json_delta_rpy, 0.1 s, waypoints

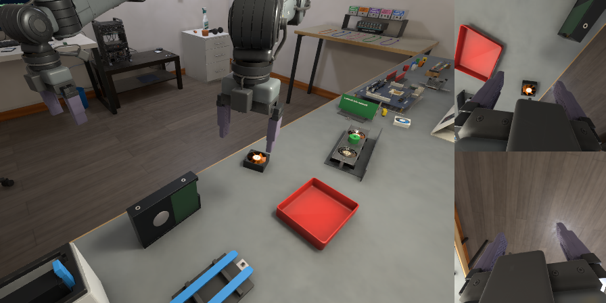R 562 -152 145, 0 0 -100, 0 -100 0, 94. L 468 318 173, 0 0 -100, 0 -100 0, 94. Base. Camera 839 473 439, -70 -38 -61, -48 88 1

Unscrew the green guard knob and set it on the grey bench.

{"right": {"position": {"x": 0.0, "y": 0.0, "z": -0.1}}, "left": {"position": {"x": -13.2, "y": 8.8, "z": -2.0}, "rotation": {"roll": 0.0, "pitch": 0.0, "yaw": -7.8}}, "base": {"forward": 0.6, "left": -0.1, "turn_left": 0.0}}
